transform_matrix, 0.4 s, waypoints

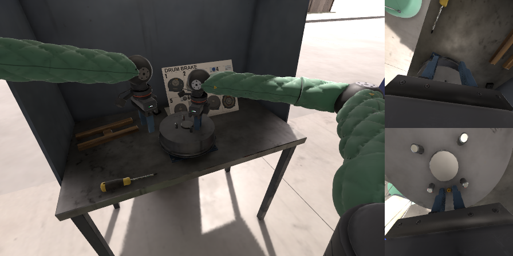R 709 -388 929, 0 0 -100, 66 -75 0, 18. L 715 -171 1002, 0 0 -100, 99 17 0, 50. Base. Head -29 36. Camera 141 -48 1404, 71 -39 -59, -48 -88 0
right matrix: 0.750 0.662 0.002 0.709 0.662 -0.750 -0.001 -0.388 0.001 0.002 -1.000 0.929; gripper: 0.018
left matrix: -0.171 0.985 -0.001 0.715 0.985 0.171 -0.002 -0.171 -0.001 -0.001 -1.000 1.002; gripper: 0.050
base: 0.000 0.000 0.000
head: -0.501 0.624

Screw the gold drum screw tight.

right matrix: 0.194 0.981 0.000 0.709 0.981 -0.194 0.001 -0.388 0.001 0.000 -1.000 0.929; gripper: 0.000
left matrix: -0.171 0.985 0.000 0.715 0.985 0.171 -0.002 -0.171 -0.001 -0.001 -1.000 1.002
head: -0.499 0.625
